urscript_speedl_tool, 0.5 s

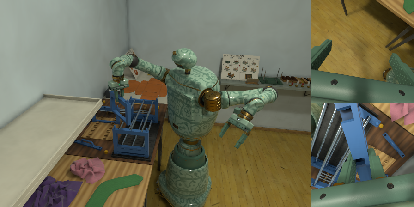R -204 621 1265, 0 100 0, -81 0 -58, 24. L 364 662 922, -53 78 -34, -36 15 92, 110. Base. Camera 1004, 1 46 89, 100 -2 0

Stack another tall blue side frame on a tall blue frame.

speedl(in_tool([0.081, -0.012, 0.005, -0.01, 0.00, -0.72]), a=5) # right
rq_move(255) # right
speedl(in_tool([0.000, 0.000, 0.000, 0.00, 0.00, 0.00]), a=5) # left
rq_move(0) # left
set_base([0.000, 0.000, 0.000])
